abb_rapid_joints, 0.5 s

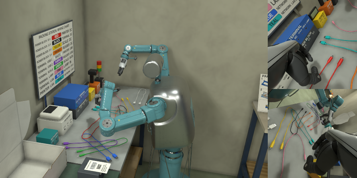R joints 10 122 14 101 -24 67 94, 482 -332 199, 26 0 -97, 0 100 0, 12, tips 17 28 106, 17 66 108, 6 44 74. L joints 89 35 -51 122 66 -93 44, 511 85 109, -4 -6 -100, -85 52 0, 10, tips 17 -28 105, 18 -62 106, 6 -44 73. Torso joints 145. Base. Camera 3 1690 974, 16 -90 -40, -98 -19 4
T_ROB_R: MoveAbsJ [9.7,122.1,14.1,101.0,-23.9,67.4,94.4], vmax, fine, tool0;
T_ROB_R: g_MoveTo 11.8;
T_ROB_R: Set_thumb [17.2,28.1,106.3];
T_ROB_R: Set_index [17.3,66.3,107.9];
T_ROB_R: Set_middle [6.3,43.6,73.8];
T_ROB_L: MoveAbsJ [88.6,34.8,-51.0,121.6,66.3,-93.3,44.0], vmax, fine, tool0;
T_ROB_L: g_MoveTo 10.0;
T_ROB_L: Set_thumb [16.8,-28.0,105.4];
T_ROB_L: Set_index [18.0,-62.4,106.3];
T_ROB_L: Set_middle [6.5,-43.7,72.6];
Set_torso [144.5];
Set_base [0.0,0.0,0.0];

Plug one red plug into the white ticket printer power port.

T_ROB_R: MoveAbsJ [9.8,122.0,14.1,101.0,-23.9,67.5,94.4], vmax, fine, tool0;
T_ROB_R: g_MoveTo 12.2;
T_ROB_R: Set_thumb [17.0,28.1,106.3];
T_ROB_R: Set_index [17.5,66.6,108.2];
T_ROB_R: Set_middle [6.3,43.6,74.0];
T_ROB_L: MoveAbsJ [80.1,27.9,-59.1,120.2,46.4,-91.8,63.5], vmax, fine, tool0;
T_ROB_L: g_MoveTo 12.9;
T_ROB_L: Set_thumb [16.8,-26.9,106.3];
T_ROB_L: Set_index [17.6,-66.5,108.0];
T_ROB_L: Set_middle [6.7,-43.8,73.8];
Set_base [0.2,-0.1,0.0];
